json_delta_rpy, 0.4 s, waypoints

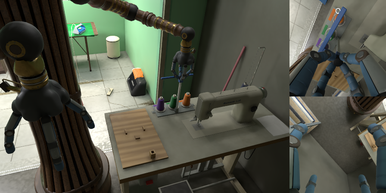R 678 -2 553, 0 0 -100, 0 100 0, 195, tips 0 -110 179, 109 0 179, 0 109 179, -109 0 179. L 229 794 308, 0 0 -100, 41 91 0, 21, tips 0 20 178, 20 0 179, 0 -21 178, -21 0 178. Base. Camera 1165 37 1010, -71 37 -60, 45 89 3

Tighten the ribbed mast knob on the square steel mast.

{"right": {"position": {"x": -0.2, "y": -0.2, "z": 0.0}, "rotation": {"roll": 0.1, "pitch": -0.1, "yaw": 0.0}}, "left": {"position": {"x": -0.8, "y": 0.5, "z": 0.5}, "rotation": {"roll": 0.4, "pitch": 0.0, "yaw": 7.7}, "grip": 0.13, "thumb": {"thumb_x": 0.0, "thumb_y": 2.6, "thumb_z": 0.4}, "index": {"index_x": 2.4, "index_y": -0.1, "index_z": 0.5}, "middle": {"middle_x": 0.0, "middle_y": -3.2, "middle_z": 0.4}, "ring": {"ring_x": -3.2, "ring_y": 0.1, "ring_z": 0.4}}, "base": {"forward": 0.0, "left": -0.1, "turn_left": 0.0}}
